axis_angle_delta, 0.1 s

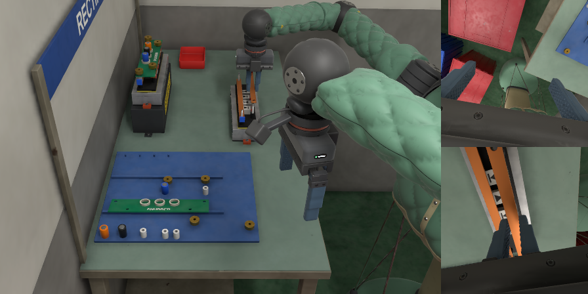R 474 -513 126, 1 0 -100, -98 20 0, 15. L 606 208 368, 0 0 -100, 0 -100 0, 110. Base. Camera 853 729 876, -17 -77 -61, -98 21 2

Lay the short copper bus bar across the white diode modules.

right position: 0.0 0.0 -0.6; rotation: -0.96 -0.18 -0.20 0.1; gripper: 0.0
left position: 0.0 0.0 0.0
base: 0.0 0.0 0.0
